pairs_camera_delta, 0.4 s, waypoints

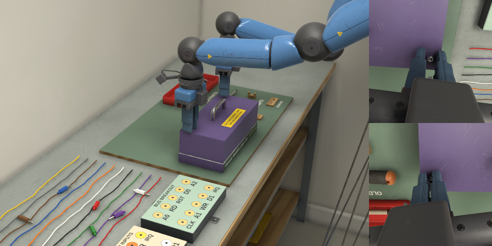R 127 -100 1853, -2 89 45, -23 44 -87, 8. L 15 8 1638, -2 89 45, -52 38 -77, 17. Base. Camera 873, 2 -89 -45

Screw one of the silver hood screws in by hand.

R: position x=+0 y=+4 z=+2 rotation rx=+0.0 ry=+0.0 rz=+0.1 grip=-8 | L: position x=+0 y=+0 z=+0 | base forward=+0 left=+0 turn_left=+0.0
